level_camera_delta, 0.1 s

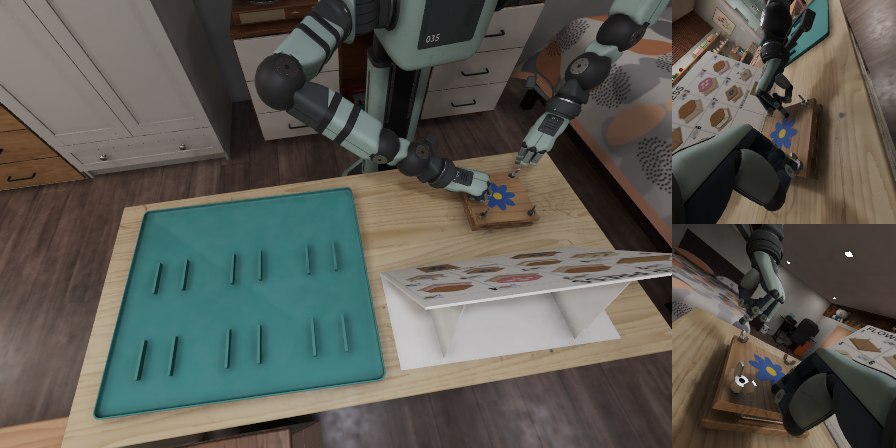R 309 578 424, 49 87 8, 82 -42 -39, 0, tips 17 37 67, 14 43 105, 5 36 62, -8 34 55. L 414 549 499, 0 100 0, 61 0 79, 0, tips 18 -37 68, 15 -40 104, 5 -37 63, -9 -34 56. Base. Camera 619, -3 85 52, 100 4 0

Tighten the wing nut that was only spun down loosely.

R499492500501500502500t500500500i499502500m500500500r500500500 L500498499t500499500i500499500m500500500r500500500 B500500500
